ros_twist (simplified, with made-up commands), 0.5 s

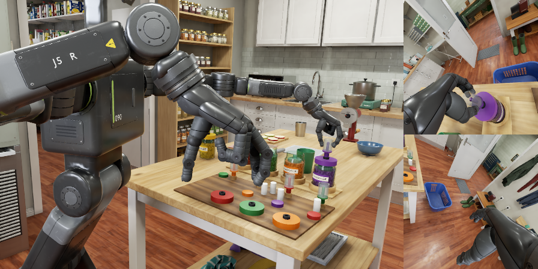R 414 -364 316, 0 0 -100, 97 26 0, 91, tips 15 -6 124, 24 100 125, 6 100 125, -10 41 66, -21 39 60. L 668 470 192, 3 0 -100, -99 -12 -3, 25, tips 15 -26 124, 23 -66 125, 6 -66 124, -10 -43 56, -22 -41 51. Base. Camera 497 -830 480, -24 95 -21, 97 25 3

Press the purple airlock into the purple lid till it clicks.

right_twist: {linear: {x: 0.001, y: 0.001, z: 0.000}, angular: {x: 0.00, y: 0.00, z: 0.00}}
right_gripper: {position: 0.091}
right_thumb: {thumb_x: 0.000, thumb_y: 0.000, thumb_z: 0.000}
right_index: {index_x: 0.000, index_y: 0.000, index_z: 0.000}
right_middle: {middle_x: 0.000, middle_y: 0.000, middle_z: 0.000}
right_ring: {ring_x: 0.000, ring_y: 0.000, ring_z: 0.000}
right_little: {little_x: 0.000, little_y: 0.000, little_z: 0.000}
left_twist: {linear: {x: 0.000, y: 0.000, z: 0.007}, angular: {x: 0.00, y: 0.00, z: 0.00}}
left_gripper: {position: 0.030}
left_thumb: {thumb_x: -0.012, thumb_y: 0.093, thumb_z: 0.042}
left_index: {index_x: 0.006, index_y: -0.051, index_z: 0.018}
left_middle: {middle_x: 0.001, middle_y: -0.047, middle_z: 0.020}
left_ring: {ring_x: 0.000, ring_y: 0.000, ring_z: 0.000}
left_little: {little_x: 0.000, little_y: 0.000, little_z: 0.000}
cmd_vel: {linear: {x: 0.000, y: 0.000}, angular: {z: 0.000}}
